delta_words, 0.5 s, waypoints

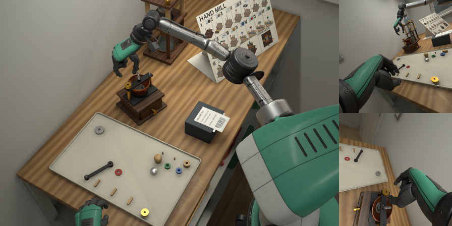R -162 926 932, -1 100 0, -95 -1 -30, 23, tips 15 19 124, 15 69 125, 6 43 73, -10 40 65, -21 39 58. L -201 1035 453, 13 83 54, 20 51 -84, 16, tips 15 -32 124, 21 -62 125, 4 -62 125, -13 -63 122, -28 -65 109. Base. Camera 2004, -1 78 63, 100 1 0

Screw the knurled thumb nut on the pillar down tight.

R left 1 down 58 away 1 close 1t500502500i500504500m500500502r499500501l500500502 L right 0 open 1t500500500i500500500m500499500r500499500l500501500 B500500500
